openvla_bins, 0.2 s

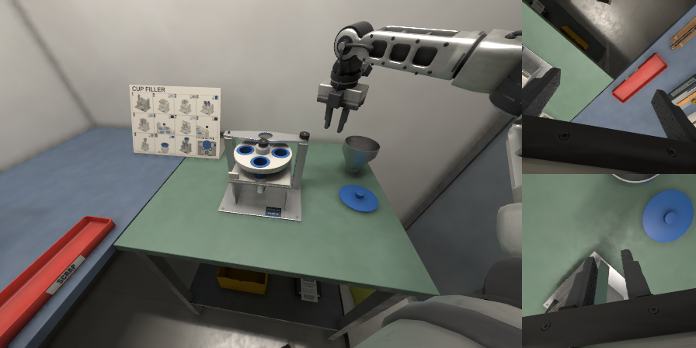R 222 -146 529, 10 68 73, 75 43 -51, 30. L -262 -63 48, 0 77 64, -93 24 -28, 110. Base. Head -22 40. Camera 458, 0 -77 -64

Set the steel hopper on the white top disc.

149 131 141 137 86 87 69 128 128 128 128 128 128 255 128 128 128 128 128
